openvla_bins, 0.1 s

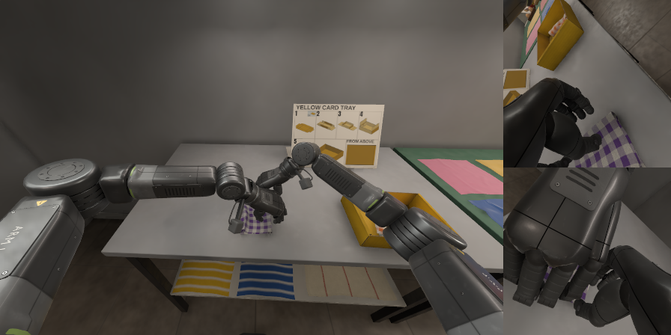R 56 120 604, 0 79 62, -100 -2 2, 28, tips 15 27 124, 21 69 125, 4 72 125, -12 70 121, -27 72 109. L 55 167 545, 1 63 78, -100 -1 2, 31, tips 15 -24 125, 21 -70 126, 4 -70 125, -12 -71 122, -27 -73 109. Base. Head 2 34. Camera 1360, 0 -79 -62

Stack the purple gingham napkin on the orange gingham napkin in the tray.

128 128 129 128 128 128 66 128 128 128 128 128 128 128 128 128 128 128 128 128 128 128 128 129 128 128 128 128 83 128 128 128 128 128 128 128 128 128 128 128 128 128 128 128 128 128 128 128 128
